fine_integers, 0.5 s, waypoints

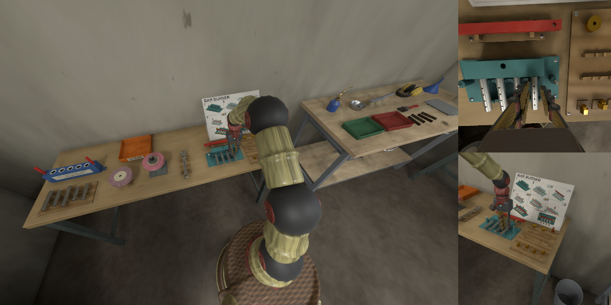R 637 -100 47, 0 0 -100, -8 -100 0, 25. Camera 51 163 841, 58 -23 -78, -36 -93 0
63699,-10033,4739,31351,-1279,-51,2495

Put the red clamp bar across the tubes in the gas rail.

69146,-8147,7792,30282,8216,-20,2828
